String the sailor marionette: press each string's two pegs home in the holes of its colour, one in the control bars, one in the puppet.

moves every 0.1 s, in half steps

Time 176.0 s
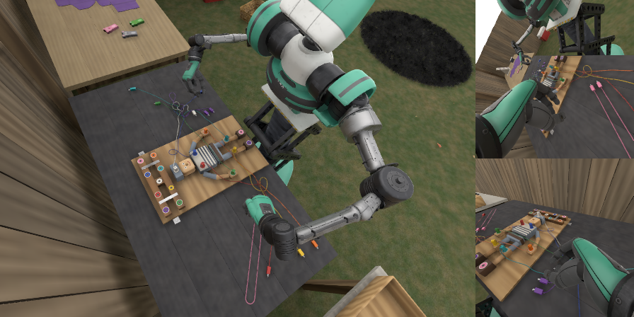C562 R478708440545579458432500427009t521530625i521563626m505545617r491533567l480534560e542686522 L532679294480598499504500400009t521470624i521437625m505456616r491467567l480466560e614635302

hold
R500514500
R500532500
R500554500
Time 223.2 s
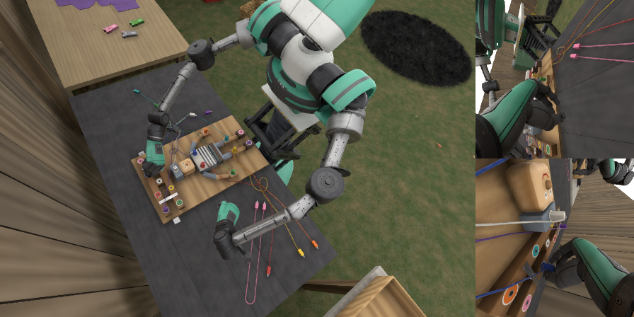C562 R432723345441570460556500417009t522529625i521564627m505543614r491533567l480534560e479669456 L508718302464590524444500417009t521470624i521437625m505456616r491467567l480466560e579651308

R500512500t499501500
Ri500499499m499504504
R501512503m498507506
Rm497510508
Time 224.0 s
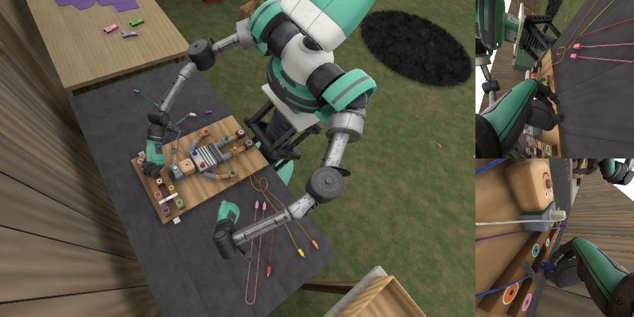C562 R432723345441570460556500417010t521530625i521563626m504546618r491533567l480534560e479670456 L509718303464590524444500417009t521470624i521437625m505456616r491467567l480466560e579651308

Rm502507505
Rm502504503
Rm501503501
Rm500502499
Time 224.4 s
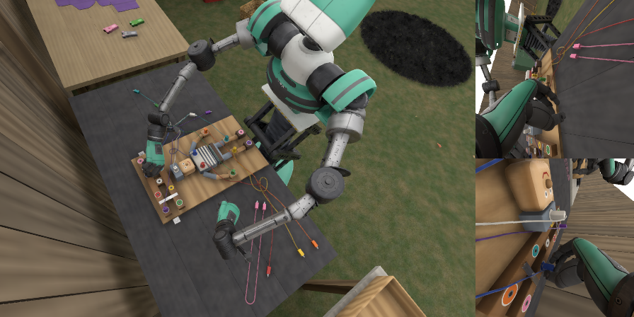C562 R432723344441570460556500417009t521530625i521563626m506545617r491533567l480534560e479670456 L509718302464590524444500417009t521470624i521437625m505456616r491467567l480466560e579651308

Rm499502499
Rm499502500
Rm499502503
Rm498502505
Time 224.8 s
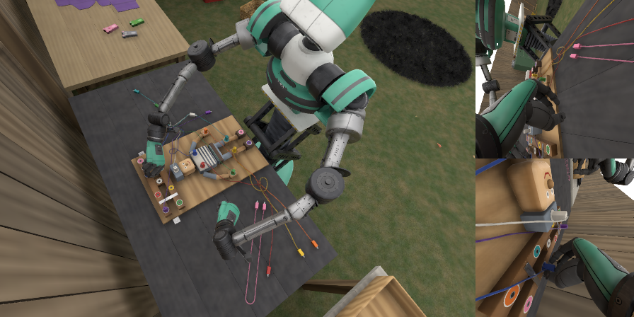C562 R432724344441570460556500417008t521530625i521563626m505544614r491533567l480534560e480670456 L508718302464590524444500417009t521470624i521437625m505456616r491467567l480466560e579651308

R502510501m499501506
R502514501m500502506
R502516501m500504506
Rm501507506
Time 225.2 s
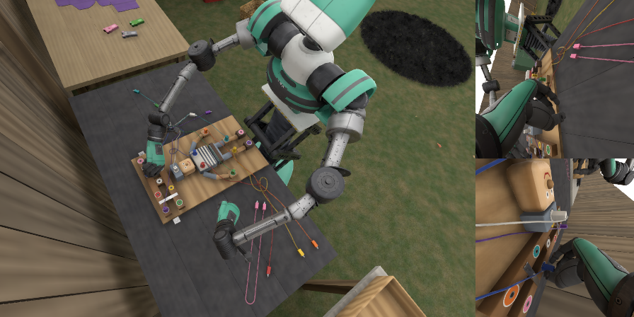C562 R432724344441570460556500417007t521530625i521563626m505541616r491533567l480534560e480670456 L509718302464590524444500417009t521470624i521437625m505456616r491467567l480466560e579651308

R502518501m501510505
Rt501501499m502513504
Rm501513502
Rm500514504
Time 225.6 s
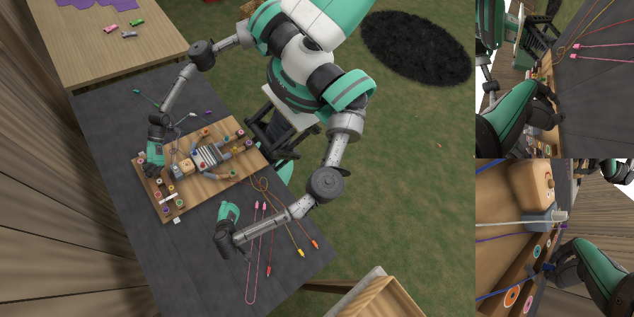C562 R432724344441570460556500417008t522531625i521563626m505545614r491533567l480534560e480670455 L509718302464590524444500417009t521470624i521437625m505456616r491467567l480466560e579651308

R502514501m498512506
R504498505m497509508
R506478509t499499501m498503506
R507474507m499498504
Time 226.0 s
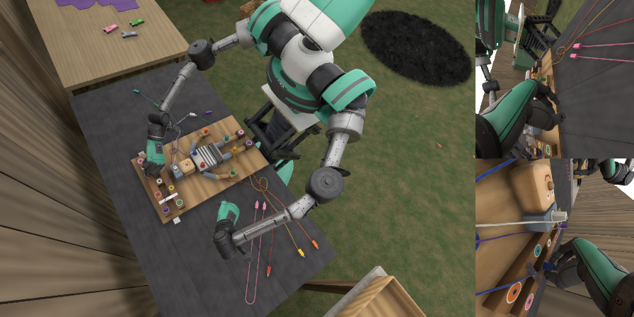C562 R432723346441571461556500417012t522531625i521563626m503552619r491533567l480534560e479669457 L508718302464590524444500417009t521470624i521437625m505456616r491467567l480466560e579651308

R503482502m501494499
Rm502495498
Rm501497498
Rm501499498
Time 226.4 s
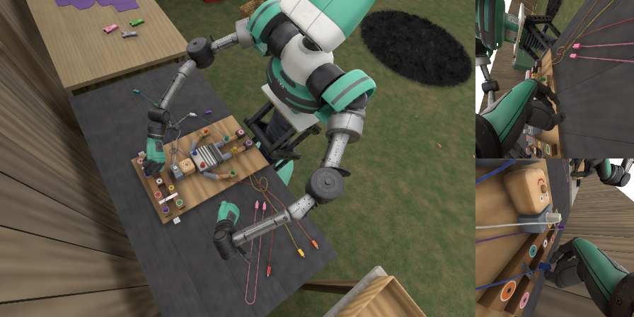C562 R433721346441571461556500417009t521530625i521563626m505546618r491533567l480534560e478668458 L508718302464590524444500417009t521470624i521437625m505456616r491467567l480466560e579651308

R503494502
R517480511501500498500m500500499
R528464526506504492500
R533458555514512478500
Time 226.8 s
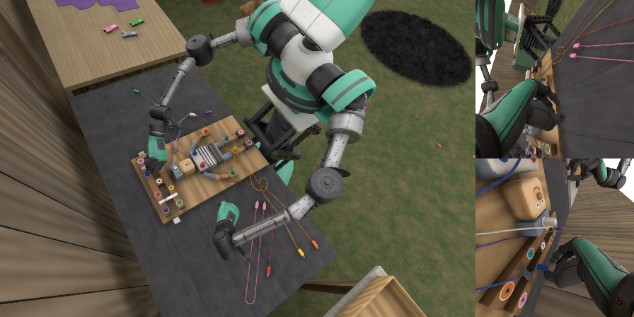C562 R435719347442571461556500417009t521530625i521563626m505545616r491533567l480534560e477667462 L508718302464590524444500417009t521470624i521437625m505456616r491467567l480466560e579651308

R532462583521522464500t500501499e483458563
R528476607526528450500e487460571
R527486619527530444500
R528496624525530440500
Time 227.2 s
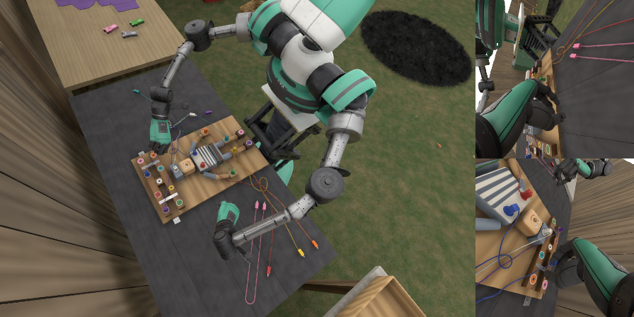C562 R442713368462591483540499408008t521531624i521563626m505545616r491533567l480534560e475659476 L508718302464590524444500417009t521470624i521437625m505456616r491467567l480466560e579651308

R529498627524530439500
R528504629520530437500
R526506627516530436500
R526520627512530434500
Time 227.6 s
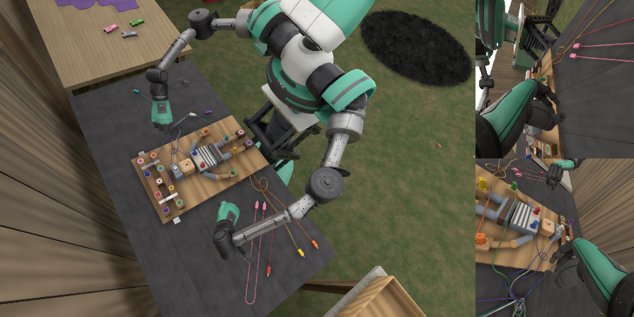C562 R450713393500600500519500402008t521531624i521563626m505545616r491533567l480534560e478657491 L508718302464590524444500417009t521470624i521437625m505456616r491467567l480466560e579651308

R525532626510532434500
R524546624505532434500e531496566
R521554617501530436500
R518552600499526447500
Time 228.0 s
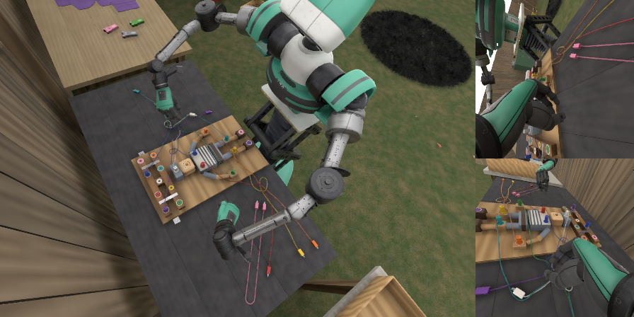C562 R456721418543590499498500400008t521531624i521563626m505545616r491533567l480534560e484656505 L508718302464590524444500417009t521470624i521437625m505456616r491467567l480466560e579651308

R515544582499520458500
R514532559499512473500
R510522540498506484500
hold
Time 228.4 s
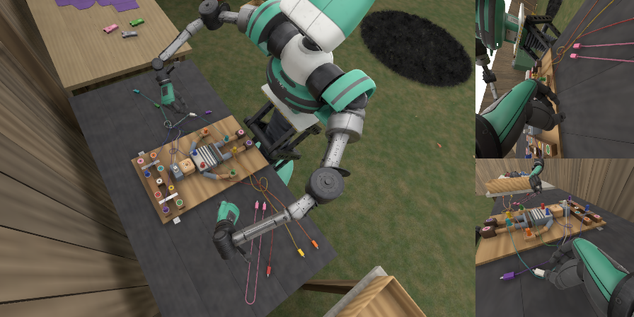C562 R460727430561579492487500401008t521531624i521563626m505545616r491533567l480534560e487657509 L508718302464590524444500417009t521470624i521437625m505456616r491467567l480466560e579651308

R501504506
hold
hold
R514516500
R526532500
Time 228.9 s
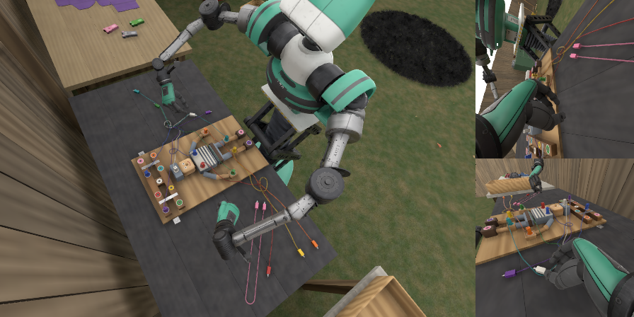C562 R460729431561579492487500401008t521531624i521563626m505545616r491533567l480534560e488658510 L508718302464590524444500417009t521470624i521437625m505456616r491467567l480466560e579651308

R529538500
R523528498
R516518498
R510512499
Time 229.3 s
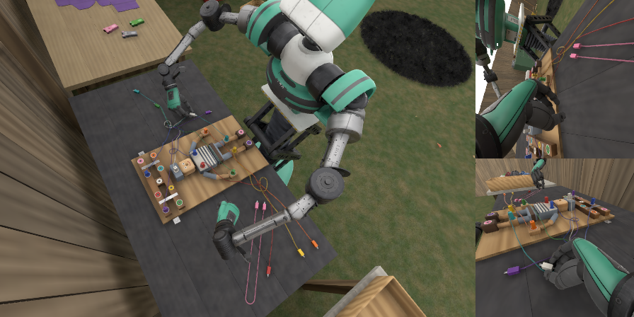C562 R465734431561579492487500401008t521531624i521563626m505545616r491533567l480534560e489659510 L508718302464590524444500417009t521470624i521437625m505456616r491467567l480466560e579651308

hold
hold
hold
Rt500505501i500496500
hold
